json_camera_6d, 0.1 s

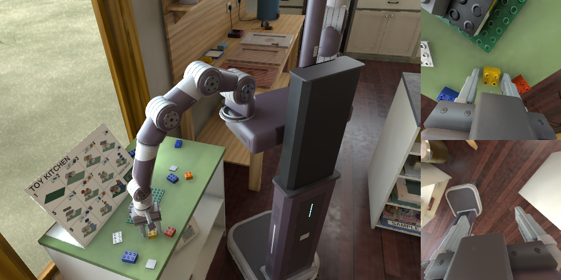R 553 -320 1447, 5 80 60, 91 -28 30, 94. L -220 341 1098, 6 80 60, 97 -19 15, 46. Base. Camera 945, -5 -80 -60
{"right": {"position": [0.553, -0.320, 1.447], "rotation": [-0.411, -0.530, 0.742, 0.910, -0.284, 0.302], "gripper": 0.094}, "left": {"position": [-0.220, 0.341, 1.098], "rotation": [-0.231, -0.571, 0.788, 0.971, -0.186, 0.151], "gripper": 0.046}, "base": [0.000, 0.000, 0.000]}

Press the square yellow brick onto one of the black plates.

{"right": {"position": [0.554, -0.320, 1.447], "rotation": [-0.411, -0.530, 0.742, 0.910, -0.284, 0.302], "gripper": 0.094}, "left": {"position": [-0.220, 0.346, 1.101], "rotation": [-0.232, -0.570, 0.788, 0.971, -0.184, 0.152], "gripper": 0.046}, "base": [0.000, 0.000, 0.000]}
